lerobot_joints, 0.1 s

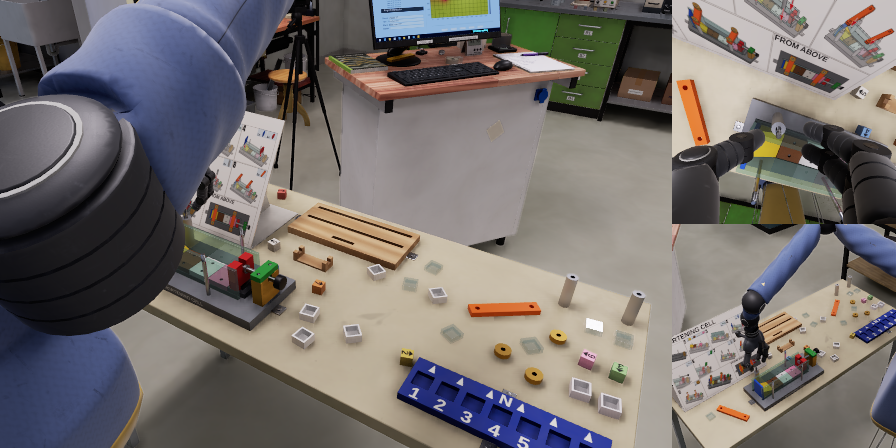R joints 111 1 -124 96 -59 18 -89, 722 119 151, 1 -7 -100, 4 -100 7, 46, tips 0 -35 177, 15 33 178, -15 34 178. Torso joints 787. Base. Camera -159 -498 727, 81 24 -53, 29 -96 2
{"j1.pos": 111.4, "j2.pos": 0.8, "j3.pos": -123.6, "j4.pos": 96.1, "j5.pos": -59.5, "j6.pos": 17.5, "j7.pos": -89.4, "grip.pos": 31, "thumb_x.pos": 0.0, "thumb_y.pos": -35.4, "thumb_z.pos": 176.6, "index_x.pos": 15.2, "index_y.pos": 33.3, "index_z.pos": 178.2, "middle_x.pos": -15.2, "middle_y.pos": 33.9, "middle_z.pos": 178.3, "t1.pos": 786.8, "forward.pos": 0.0, "left.pos": 0.0, "turn_left.pos": 0.0}

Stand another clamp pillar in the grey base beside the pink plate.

{"j1.pos": 112.9, "j2.pos": 4.0, "j3.pos": -123.5, "j4.pos": 98.4, "j5.pos": -60.0, "j6.pos": 17.9, "j7.pos": -89.7, "grip.pos": 31, "thumb_x.pos": 0.0, "thumb_y.pos": -35.9, "thumb_z.pos": 176.5, "index_x.pos": 15.2, "index_y.pos": 33.7, "index_z.pos": 178.2, "middle_x.pos": -15.2, "middle_y.pos": 34.3, "middle_z.pos": 178.2, "t1.pos": 786.8, "forward.pos": 0.0, "left.pos": 0.0, "turn_left.pos": 0.0}
